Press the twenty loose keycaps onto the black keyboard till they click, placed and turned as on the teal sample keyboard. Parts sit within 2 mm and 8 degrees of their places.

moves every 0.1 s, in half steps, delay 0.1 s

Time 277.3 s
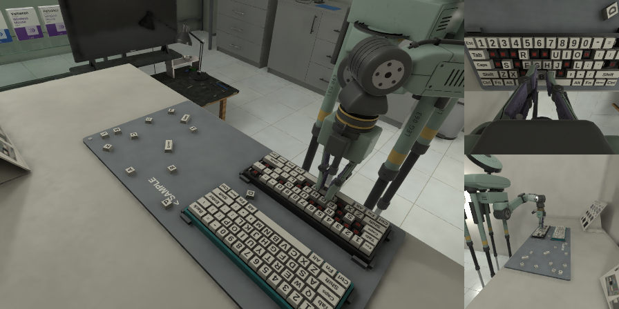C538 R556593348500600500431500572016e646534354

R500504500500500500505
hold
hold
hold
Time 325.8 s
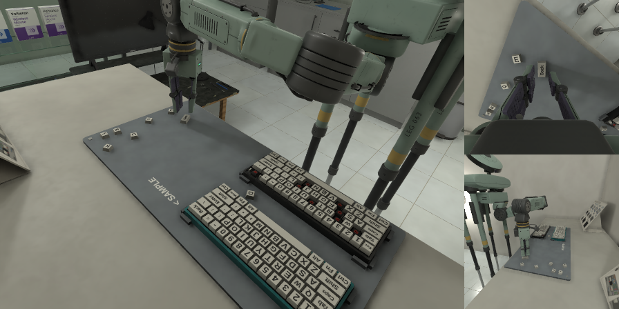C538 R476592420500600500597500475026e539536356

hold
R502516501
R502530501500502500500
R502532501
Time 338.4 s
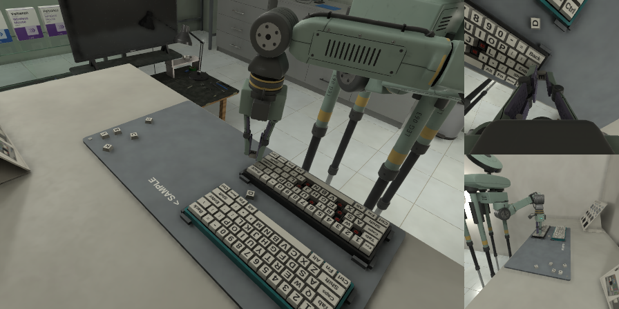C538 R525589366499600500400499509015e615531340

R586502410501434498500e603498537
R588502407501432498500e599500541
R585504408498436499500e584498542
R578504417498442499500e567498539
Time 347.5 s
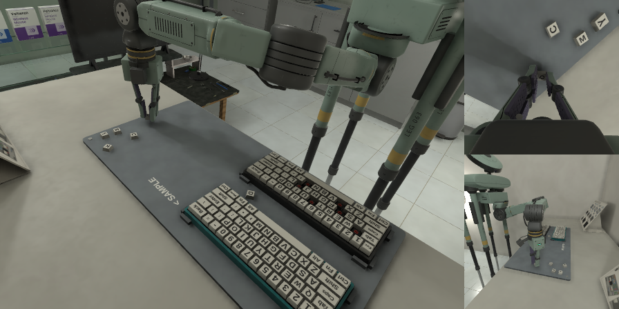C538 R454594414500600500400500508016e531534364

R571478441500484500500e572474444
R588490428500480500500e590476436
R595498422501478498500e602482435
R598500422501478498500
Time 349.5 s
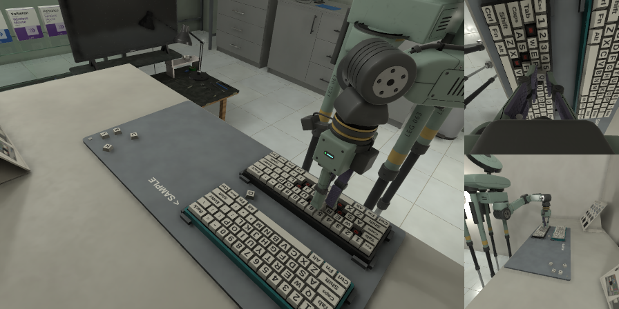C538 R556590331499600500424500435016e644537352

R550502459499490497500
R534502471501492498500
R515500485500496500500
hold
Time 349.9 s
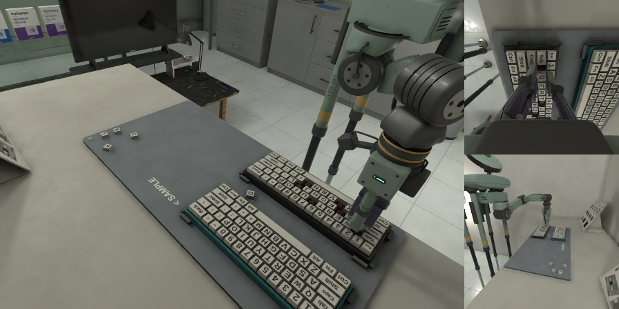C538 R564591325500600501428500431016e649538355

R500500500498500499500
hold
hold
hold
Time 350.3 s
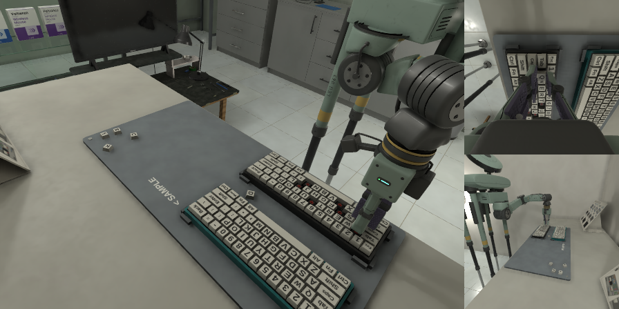C538 R564590325500600500428500431016e649538355

R498506499
R498512499
R500514500
R500510500
R500506500
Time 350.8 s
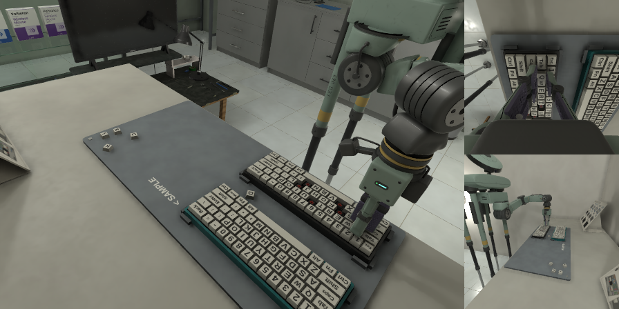C538 R564593325500600500428500431016e649539354

R500504500500500500505
hold
R500500500
hold
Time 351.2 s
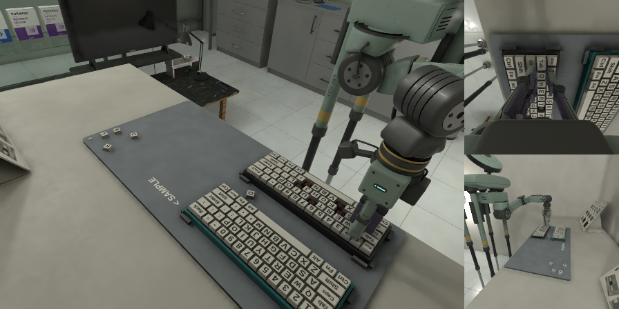C538 R564593325500600500428500431021e649539354

hold
R500494500
R499490502500500500479
R499492502
hold
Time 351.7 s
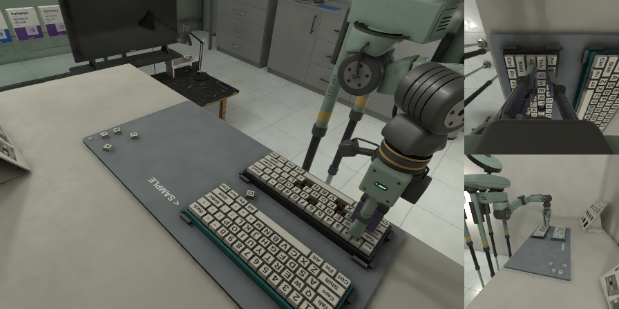C538 R564592325500600500428500431020e649539354

hold
hold
hold
R500502500
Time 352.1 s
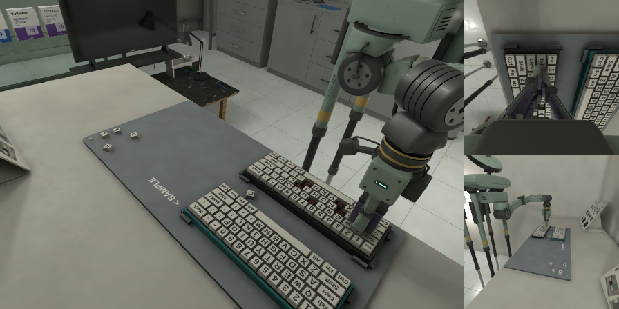C538 R564592325500600500428500431000e649539354

R500510500
R500518500
R500522500
R500520500
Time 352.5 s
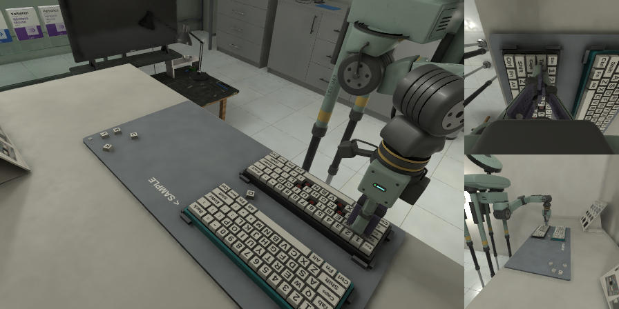C538 R564594325500600500428500431000e649540354

R500526500
R500528500
R500528500e502502501
Re502504501
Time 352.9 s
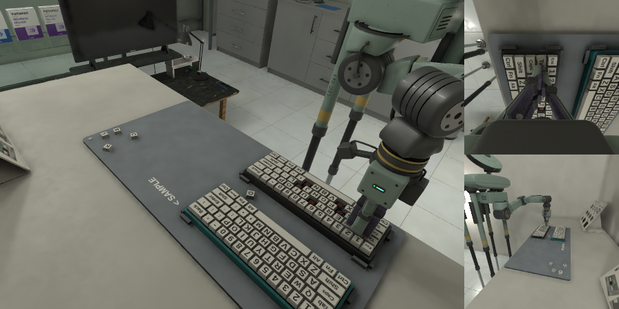C538 R564594325500600499428499431000e649540354

hold
hold
R500506500
R497488501501502498520
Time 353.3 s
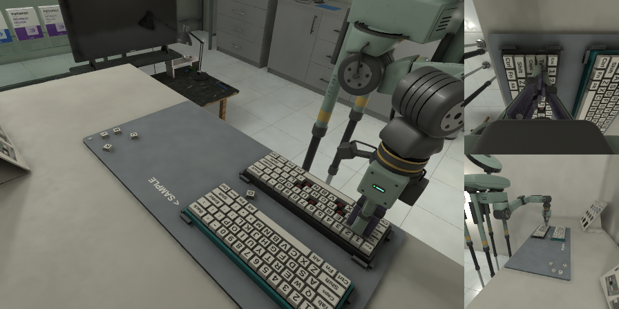C538 R564594325500600499428500431000e649539354

R479480509500506500500
R454480520500510500500
R427490533500516500500e446484466
R403496543500522500500e426484457
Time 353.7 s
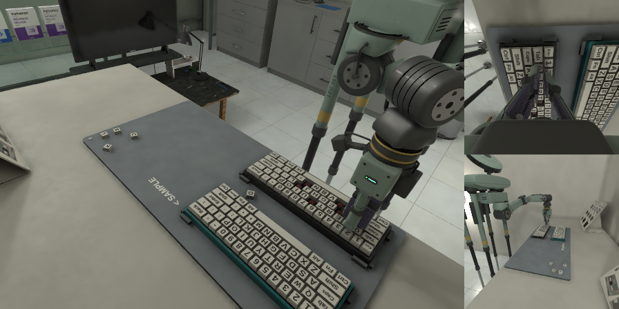C538 R557591328500600500424500435017e642537350

R393500548500524500500e412490453
R385500551500526500500e400494454
R385500551500526500500e394494460
R387500552501526503500e391492470
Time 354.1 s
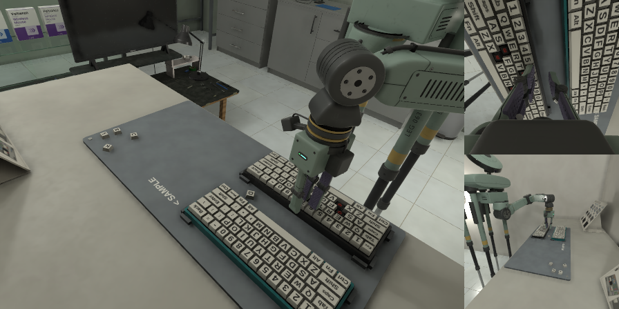C538 R530591340501600500412501452026e620535340

R387500552501526503500e387494477
R385500551499526502500e383498484
R385502551499526502500e381502492
R384502552500526500500e379504499
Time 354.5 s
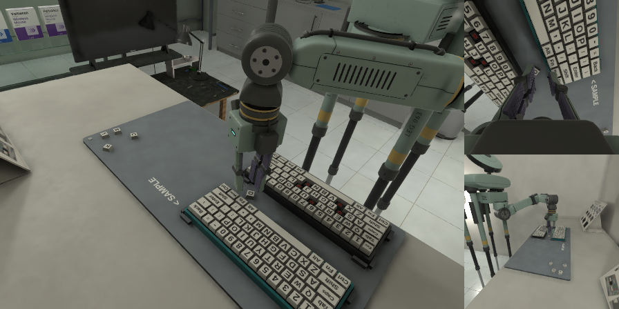C538 R505591351501600500404501471026e594534336

R387500552502526501500e381504509
R388502550501526503500e383510518
R382502552499528502500e383510526
R382502552499528502500e381508537
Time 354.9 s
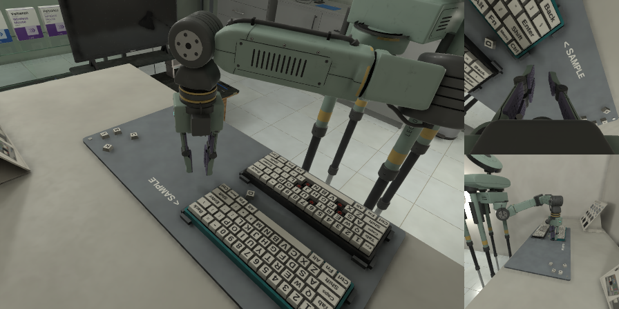C538 R484591361501600500401501487026e567535340

R384502552499526502500e388510545
R385502551501526503500e390514554
R386504549501526503500e394514563
R386504549499526502500
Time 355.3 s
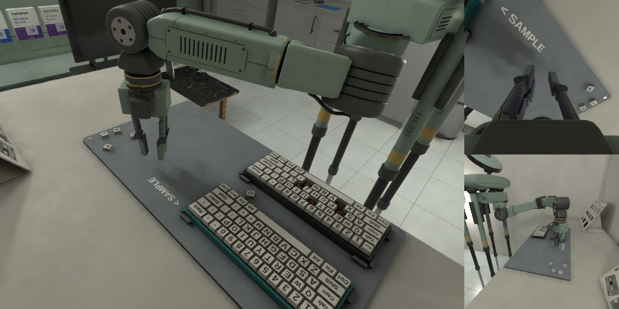C538 R458591372501600501400501508026e542538353

R401504543498524504500
R414502535498520504500
R436502524499514502500
R460502514499508502500
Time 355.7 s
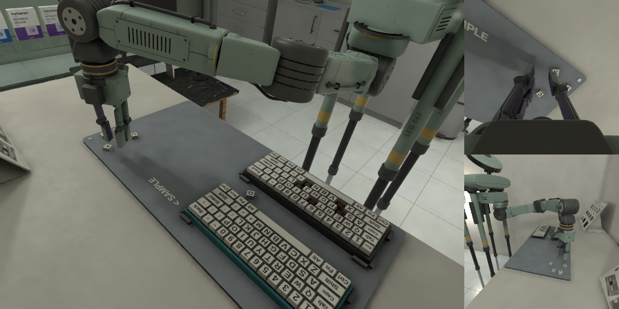C538 R438592382501600500403501524026e525541368

R482502504499504502500
R494500499
hold
hold
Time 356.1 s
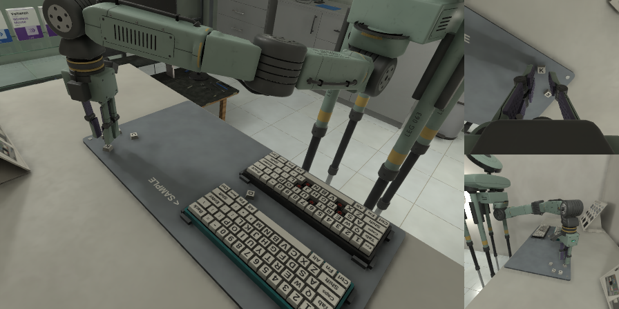C538 R434592383500600500404501527026e522542371

hold
R501514498500502500500
R501530498500504500500e504508493
R501532498
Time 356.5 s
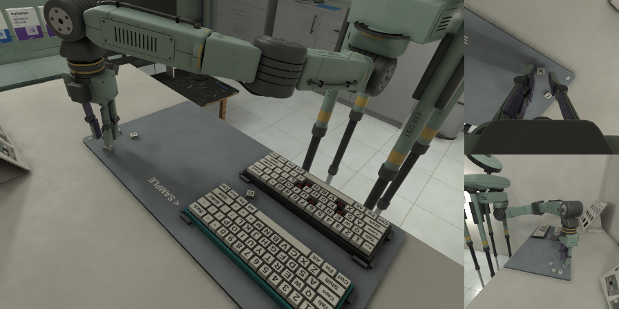C538 R434596383500600500404500528026e523543370

R500524500
R501516498
R499510497
hold
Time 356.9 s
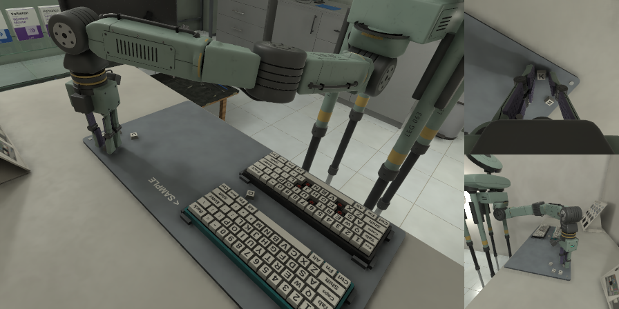C538 R434599383500600500404500528026e523545369

hold
R499500502500500500487
hold
hold
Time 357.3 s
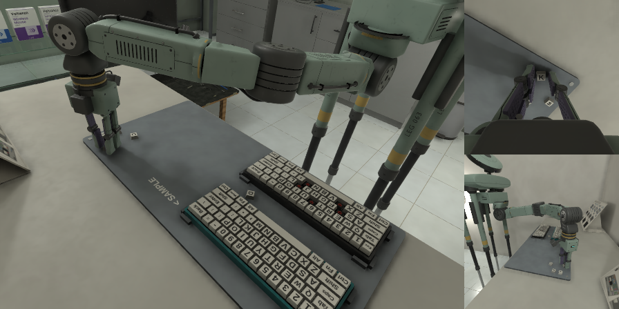C538 R434599383500600500404500528016e523545370

hold
hold
hold
R505478498
R514458496500502500500
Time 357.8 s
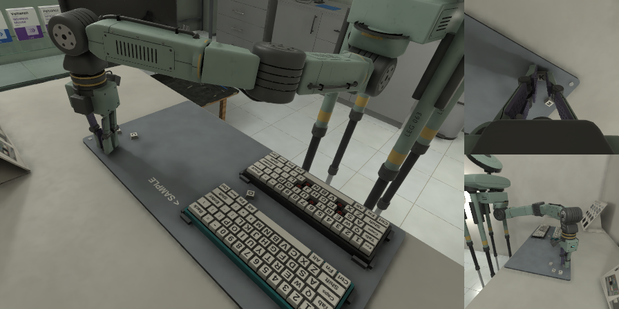C538 R434598383500600500404500528015e523544369

R535454490500506500500
R560462483500508500500e557472447
R588476473502512501500e580474425
R608488470502514501500e596482418
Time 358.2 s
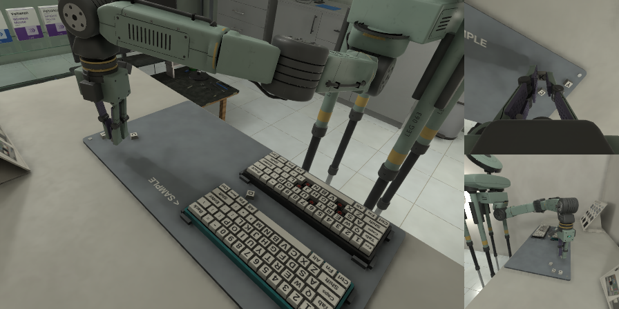C538 R447589379499600500406499534015e534538359

R616498468501516498500e603488425
R618500469501516498500
R618502469501516498500
R619500467501516498500
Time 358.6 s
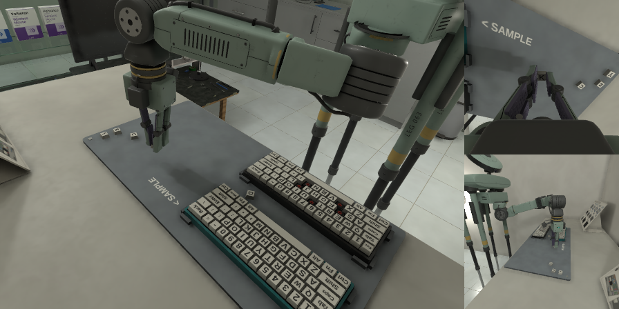C538 R475589372499600499411499546015e558537344

R619502467502516496500e609502460
R619502467502516496500e611502468
R616502468501516498500e614506476
R619502467501516498500e619510483
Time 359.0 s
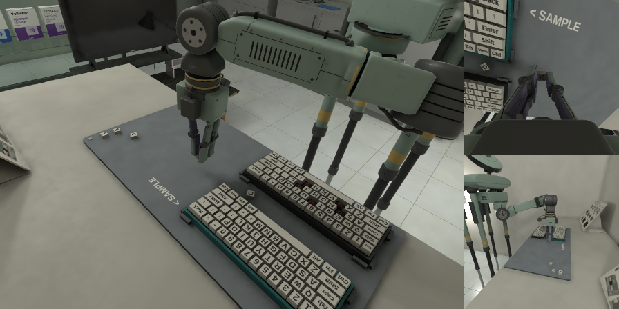C538 R500589365499600500417499556015e583538336

R616502468501516498500
R619502467499516497500
R616502468499516497500
R613502469501516498500e618522517
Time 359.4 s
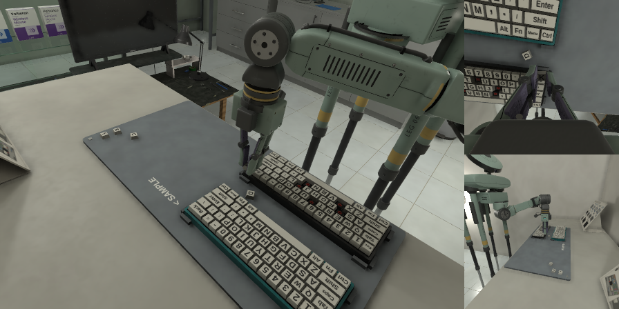C538 R525590358499600499425500566015e609542336

R602504472502514496500e606520522
R587504475501512498500e588518526
R563502482501508498500e570496527
R543500489501506498500e547474526
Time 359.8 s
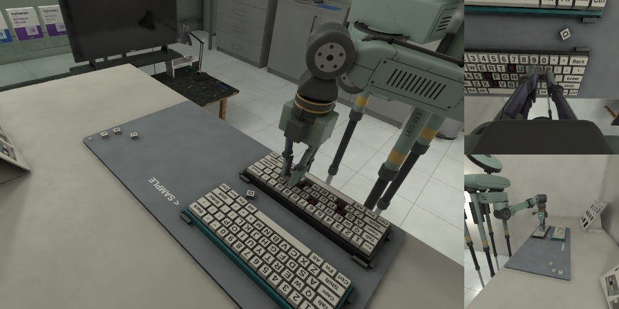C538 R542590353499600500430499571015e630545341

R521500495e525476516
hold
hold
hold
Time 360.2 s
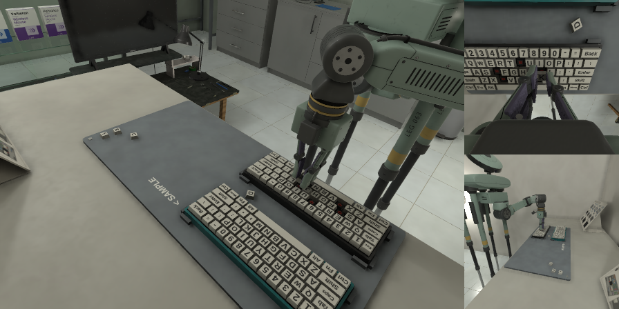C538 R544590353500600500431500572015e633542343

hold
R499508497
R497514496
R498514499
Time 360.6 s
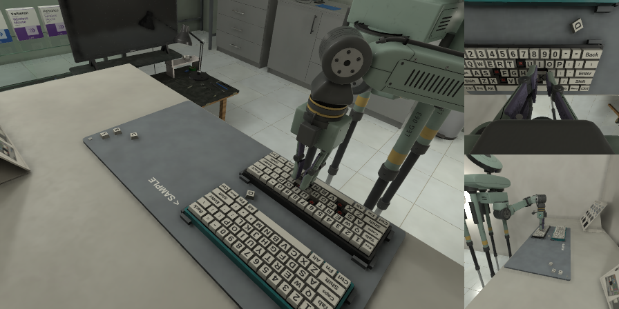C538 R544592352500600500431500572015e633543343

R499510502
R500508500
R498504499500500500506
R500502500
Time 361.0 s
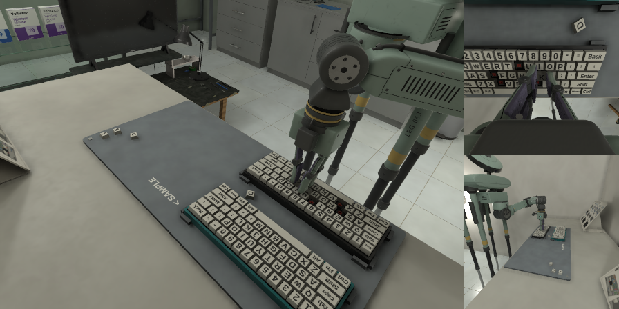C538 R543593353500600500431500572016e633544343

hold
hold
hold
R500496500
R502490501500500500479
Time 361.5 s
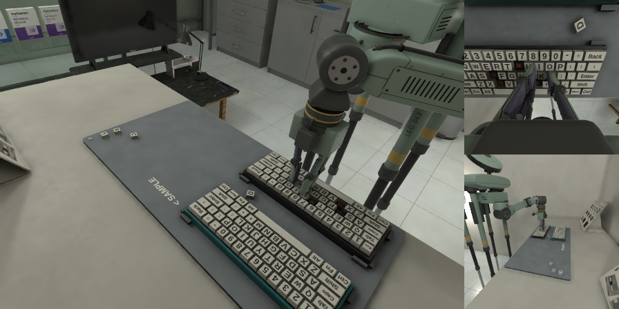C538 R543593353500600500431500572021e633543343

hold
hold
hold
hold
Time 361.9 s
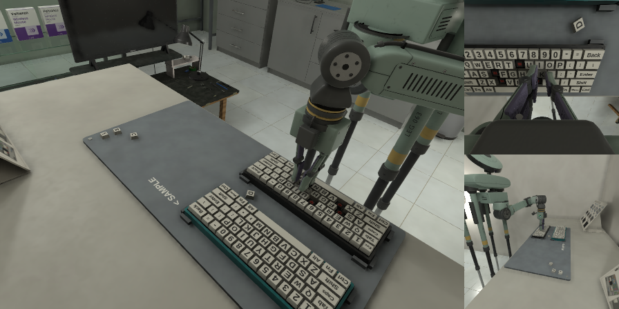C538 R544592353500600500431500572002e633543343

hold
hold
R500510500
R500518500
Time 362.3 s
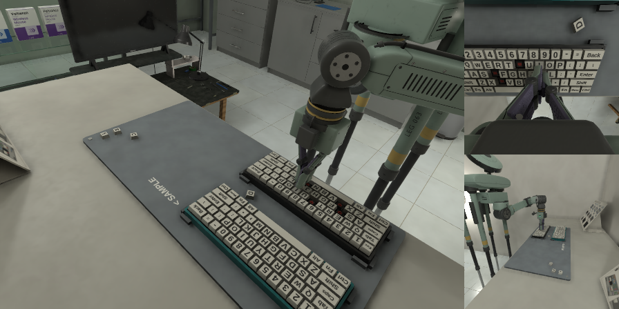C538 R544593353500600500431500572000e633543343

R500520500
R500522500
R500526500
R498528499
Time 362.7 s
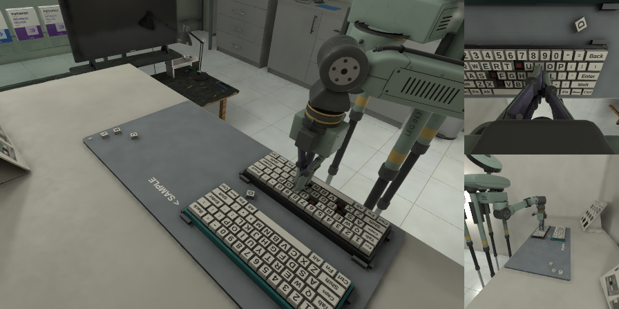C538 R544594353499600500431500572000e633544343

hold
R498528499
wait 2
R498508499
R496490500503500499524
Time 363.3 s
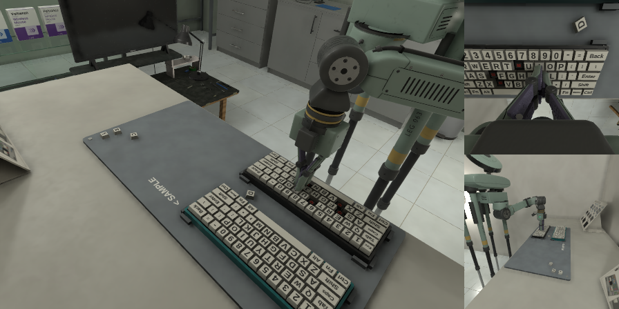C538 R544594353500600500431500572000e633544343

R479480497501496498500e479480493
R461480497500492500500e459476487
R436492492500486500500e438478480
R417500489500482500500e420480476
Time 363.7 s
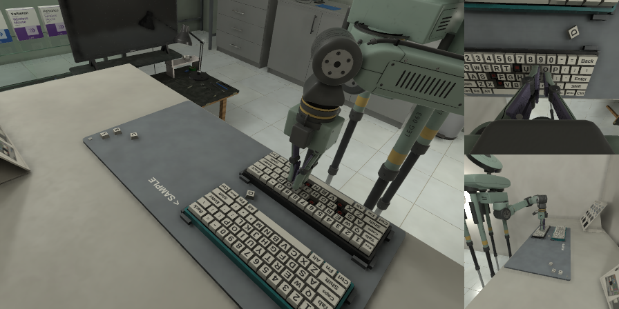C538 R535591352500600500426500567019e624540340

R417502489500482500500
R427504492499484502500
R447504493499488502500
R464504494499492502500
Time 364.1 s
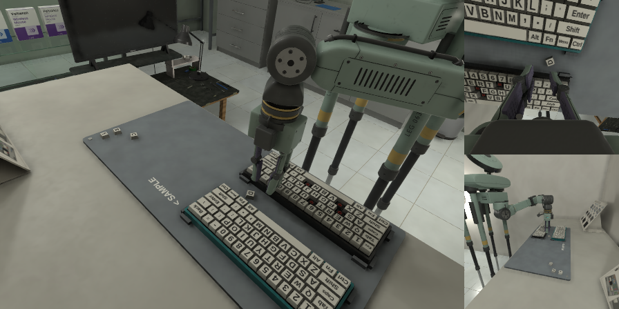C538 R520592350500600500419500559030e609538336

R481502497
R494502499500498500500
R500500500
hold
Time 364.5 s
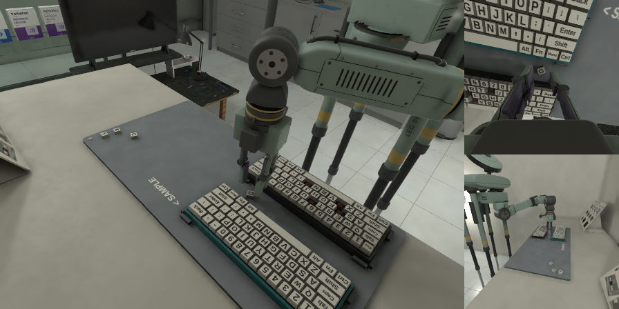C538 R517592349500600500418500557030e606539336

hold
hold
R502516501
R504530502
R502532501e505510498
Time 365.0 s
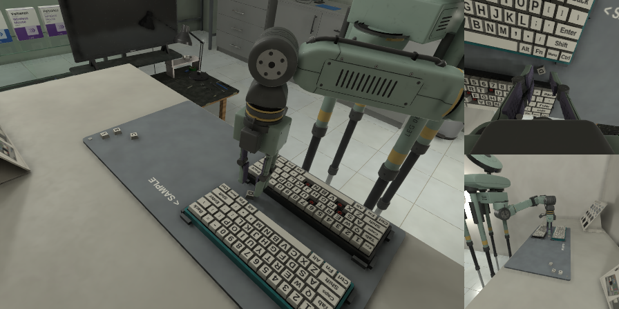C538 R518594350500600500418500557030e607540336

R500526500
R500516500
R500510500
hold
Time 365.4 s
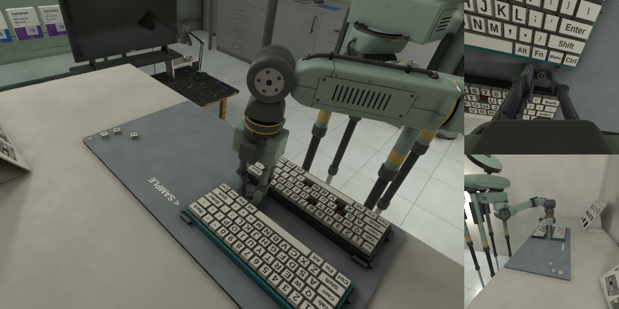C538 R518599350500600500418500557030e607541336

hold
R500500500500500500482
hold
hold
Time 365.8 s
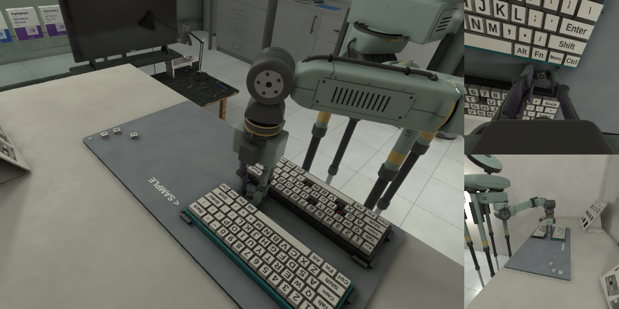C538 R518599350500600500418500557022e607542335

hold
hold
hold
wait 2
R502478501
